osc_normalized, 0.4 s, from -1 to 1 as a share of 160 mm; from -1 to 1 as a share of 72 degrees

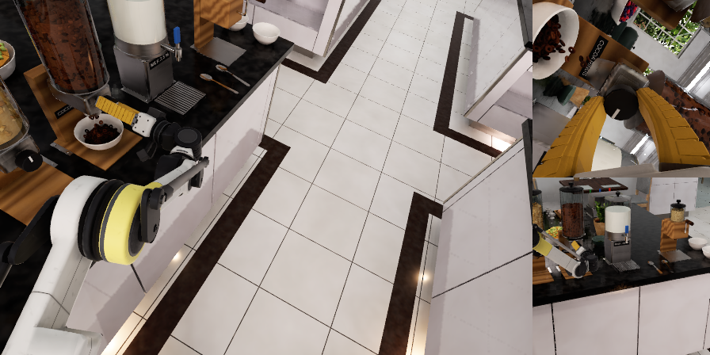R 153 838 1069, -71 71 0, -49 -49 73, 44. Camera 260 107 1681, 32 53 -79, 93 -31 17

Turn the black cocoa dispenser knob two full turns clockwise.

[0.002, -0.004, -0.003, -0.244, 0.241, 0.004, -0.05]
